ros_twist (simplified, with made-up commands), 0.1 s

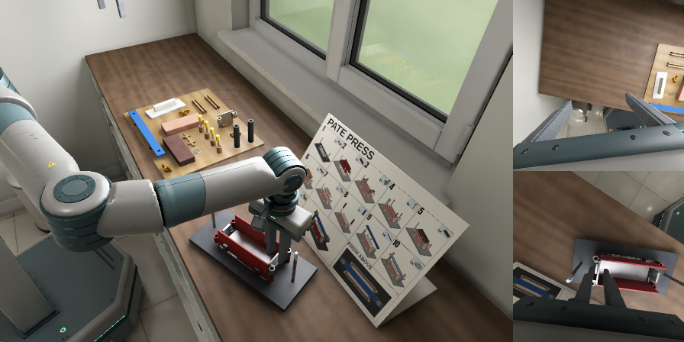R 333 -834 82, 0 0 -100, -2 100 0, 22. L 676 256 292, 0 0 -100, 0 -100 0, 128. Base. Camera -72 -1119 795, 56 48 -68, 65 -76 0

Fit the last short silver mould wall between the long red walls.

right_twist: {linear: {x: 0.078, y: 0.110, z: 0.143}, angular: {x: 0.00, y: -0.01, z: 0.62}}
right_gripper: {position: 0.026}
left_twist: {linear: {x: 0.000, y: 0.000, z: 0.000}, angular: {x: 0.00, y: 0.00, z: 0.00}}
left_gripper: {position: 0.128}
cmd_vel: {linear: {x: 0.000, y: 0.000}, angular: {z: 0.00}}
